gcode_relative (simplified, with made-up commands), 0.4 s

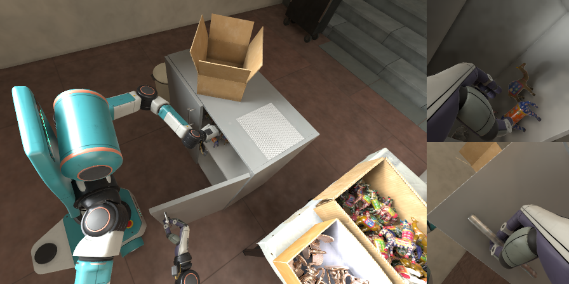R 273 -259 235, -37 92 -15, 93 38 0, 0, tips 16 45 120, 21 53 120, 6 48 122, -12 52 119, -27 63 107. L 683 26 128, 28 17 -95, -95 -9 -29, 46, tips 15 -17 122, 21 -79 123, 4 -79 123, -12 -80 120, -28 -82 106. Camera 303 -391 1059, 34 36 -87, 84 -53 11

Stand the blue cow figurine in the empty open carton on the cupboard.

T2 G91 G1 X17.9 Y17.7 Z-36.2 A2.3 B1.2 C1.9 S47.7
